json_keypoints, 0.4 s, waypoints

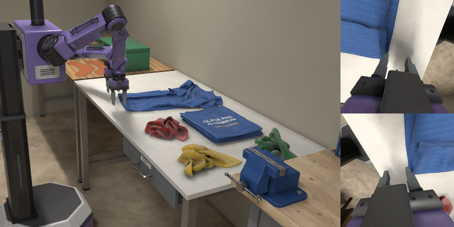R 398 -144 850, 0 0 -100, 99 -15 0, 46. L 443 59 851, 0 0 -100, -99 14 0, 47. Base. Camera -290 -1903 1546, 46 81 -37, 88 -48 5
{"right": {"points": [398.3, -143.6, 970.4, 365.2, -138.8, 850.4, 430.7, -148.6, 850.3]}, "left": {"points": [443.5, 59.7, 970.7, 410.3, 64.1, 850.7, 476.6, 54.8, 850.7]}, "base": [0.0, 0.0, 0.000]}

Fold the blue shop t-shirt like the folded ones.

{"right": {"points": [454.2, -150.8, 973.5, 420.9, -145.9, 853.7, 486.3, -155.9, 853.4]}, "left": {"points": [497.5, 52.2, 974.2, 464.1, 56.8, 854.3, 530.3, 47.2, 854.2]}}
